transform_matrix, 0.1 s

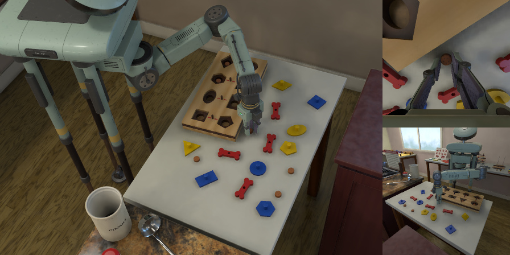R 667 -100 24, 0 0 -100, 67 75 0, 21. Base. Camera 850 -1255 1501, -22 59 -78, 97 22 -10
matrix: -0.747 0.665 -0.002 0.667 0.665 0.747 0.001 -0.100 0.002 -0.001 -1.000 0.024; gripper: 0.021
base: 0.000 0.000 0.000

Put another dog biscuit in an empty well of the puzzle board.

matrix: -0.747 0.665 0.000 0.667 0.665 0.747 0.000 -0.100 0.001 0.000 -1.000 0.033; gripper: 0.016
